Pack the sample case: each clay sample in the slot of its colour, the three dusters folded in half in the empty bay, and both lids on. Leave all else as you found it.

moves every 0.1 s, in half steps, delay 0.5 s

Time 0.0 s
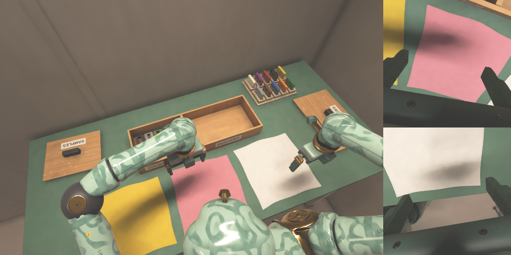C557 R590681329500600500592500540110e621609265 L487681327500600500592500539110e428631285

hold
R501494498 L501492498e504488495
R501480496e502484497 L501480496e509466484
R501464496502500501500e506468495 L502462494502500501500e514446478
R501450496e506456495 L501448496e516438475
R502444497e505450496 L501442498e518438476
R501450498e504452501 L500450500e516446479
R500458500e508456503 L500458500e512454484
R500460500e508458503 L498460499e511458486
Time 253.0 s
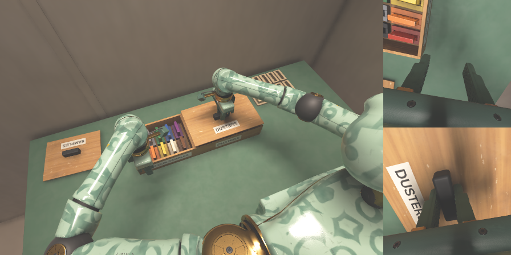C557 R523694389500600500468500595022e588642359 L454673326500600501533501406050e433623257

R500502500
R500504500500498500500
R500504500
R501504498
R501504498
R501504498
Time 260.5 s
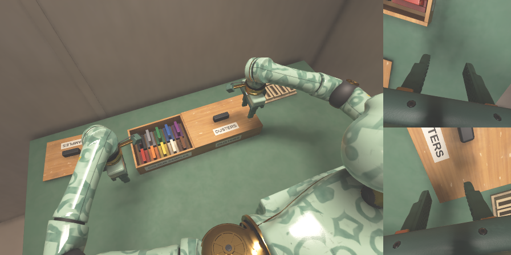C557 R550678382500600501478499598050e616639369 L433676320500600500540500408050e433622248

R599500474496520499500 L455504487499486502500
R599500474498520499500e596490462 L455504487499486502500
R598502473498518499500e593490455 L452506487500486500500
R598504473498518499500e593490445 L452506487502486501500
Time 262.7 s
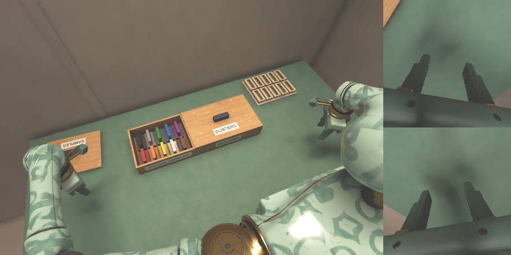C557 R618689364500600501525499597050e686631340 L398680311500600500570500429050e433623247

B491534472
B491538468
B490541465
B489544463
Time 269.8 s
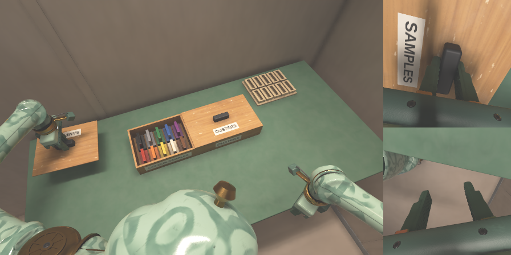C557 R578689294500600500571500571050e625631239 L369686354499600500525500403022e357623283

L539496491500540500500
L539496491498540499500
L540496493498538499500
L541496495501538498500
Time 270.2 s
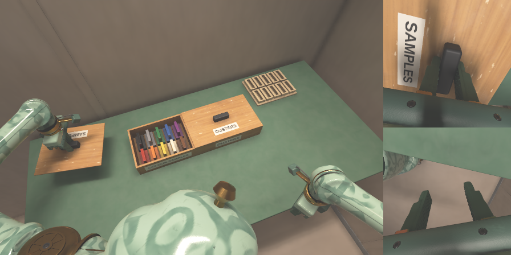C557 R578689294500600501571500571050e625631239 L377682351500600500510500401022e357621281

L540496497501540498500
L538496499500540500500
L539496501498538499500
L539498504500538500500e510506520
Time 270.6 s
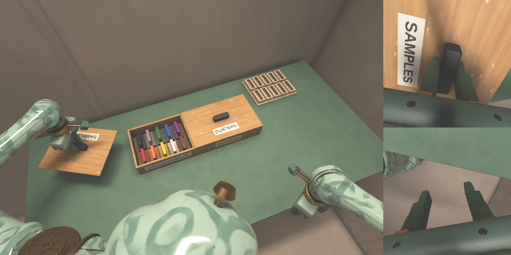C557 R578689294500600501571500571050e625631239 L385682349500600500481500402022e357622282

L541498505500538500500e512504524
L540498507500538500500
L538498509500540497500
L537498510501540498500
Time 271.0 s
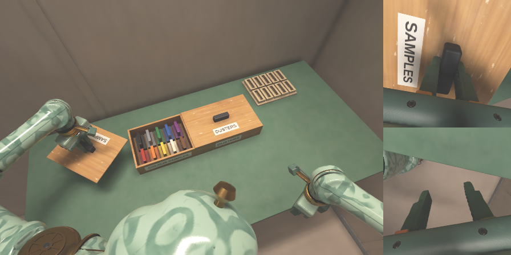C557 R578689294500600501571499571050e625631239 L393682349500600500453500412022e358624285

L538498509500538500500
L538498509500538500500
L538498509500538500500
L538498509500538500500
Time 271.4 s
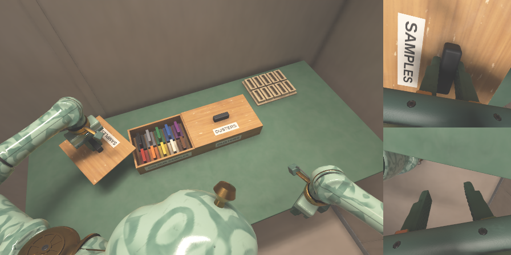C557 R578689294500600501571500571050e625631239 L402681351500600500430500428022e361625290

L537498510500540500500
L539498511501540498500
L540498510501540498500
L538498509500538500500
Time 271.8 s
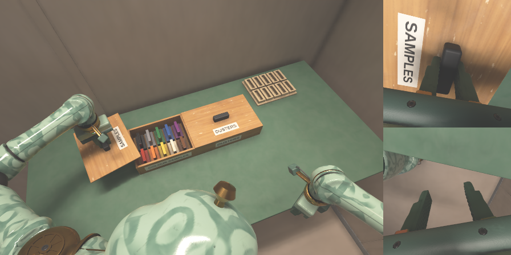C557 R578689294500600501571499571050e625631239 L410681353500600500412500452022e364628295

L538498509500538500500
L538498509500538500500
L538498509501538498500
L537498510501540498500
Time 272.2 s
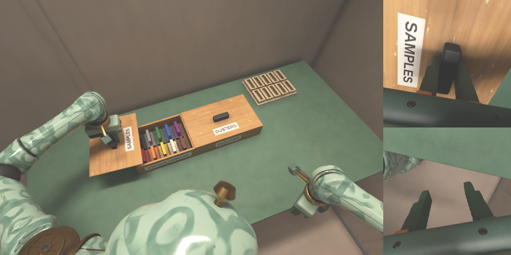C557 R578689294500600501571500571050e625631239 L418681355500600500402500479022e369630301

L537498510500540500500
L540498510500538500500
L540498510500538500500
L538498509501540498500
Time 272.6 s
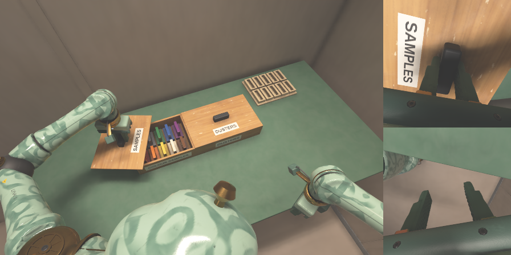C557 R578689294500600501571500571050e625631239 L426681357500600500400500508022e374633306

L537498507501540498500
L538498509500538500500
L537498510500538500500
L537498510500538500500
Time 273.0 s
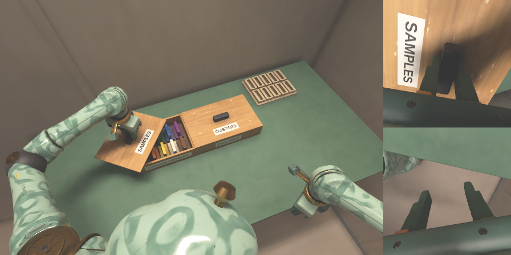C557 R578689294500600501571500571050e625631239 L434682360500600500407500536022e380635311

L538498509500538500500
L538498509501540498500
L538500509501540498500
L536502509500538500500
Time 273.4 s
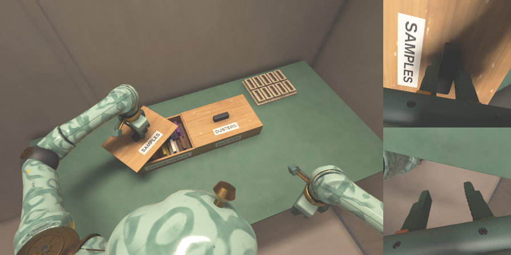C557 R578689294500600501571499571050e625631239 L442681362500600500421500562022e386637315

L536508509500538500500
L534514508501536498500
L526522505501524498500
L516528502
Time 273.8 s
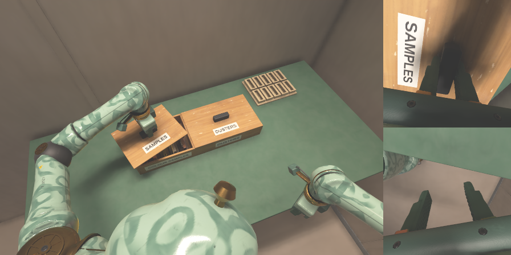C557 R578689294500600501571500571050e625631239 L450682364500600500443500582022e394639319

L509528502
L504522501
L501512498
hold
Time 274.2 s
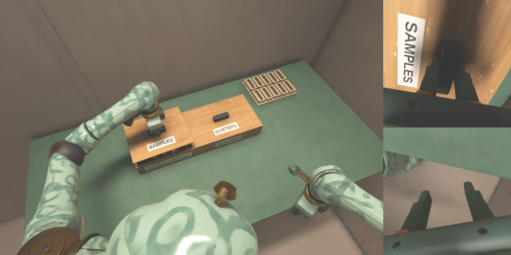C557 R578689294500600501571500571050e625631239 L458684366500600500467500594022e401642321

hold
L498498499
hold
hold
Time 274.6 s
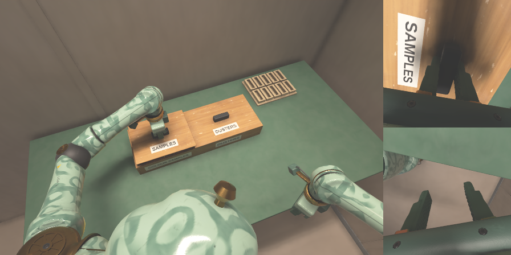C557 R578689294500600501571500571050e625631239 L459690367501600500468500595022e404646321

L500504500
L500508500
L501506498
hold
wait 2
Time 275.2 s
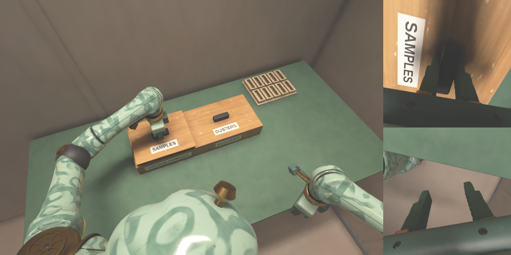C557 R578689294500600501571500571050e625631239 L459690367501600500468500595022e404647321

L496500499
L492502501
L490502503
L492504501
L494504501499498502500
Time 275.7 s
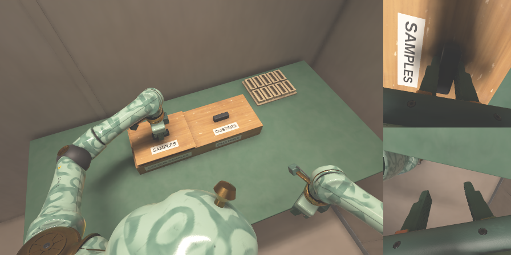C557 R578689294500600501571500571050e625631239 L459692367501600500468500595022e404648320

L497504500
hold
L500500497
hold
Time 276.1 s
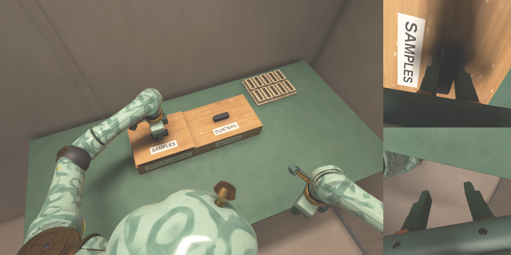C557 R578689294500600501571500571050e625631239 L458692367501600500468500595022e403648320

hold
L500498500504500498500
L499500502
L499502502504500498500
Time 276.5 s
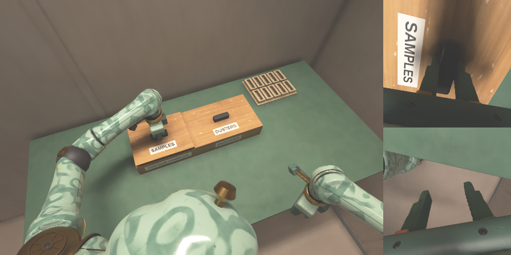C557 R578689294500600501571500571050e625631239 L457694367500600499467501594022e404648320

L500504500
L501504498
L501506498
L501506498
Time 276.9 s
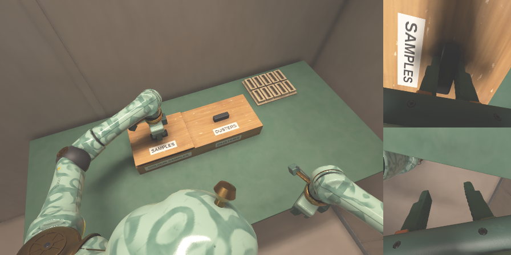C557 R578689294500600501571500571050e625631239 L457694367500600500467500594022e403649319

L501508498
L500508500
L501510498
L501512498
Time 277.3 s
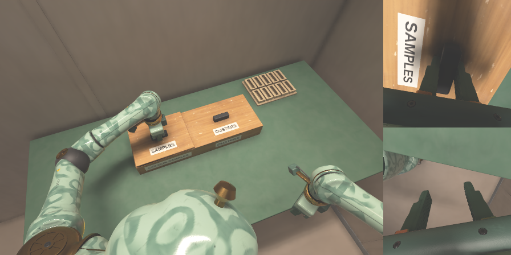C557 R578689294500600501571500571050e625631239 L457695367501600502467499594022e402650319

L501516498
hold
hold
hold
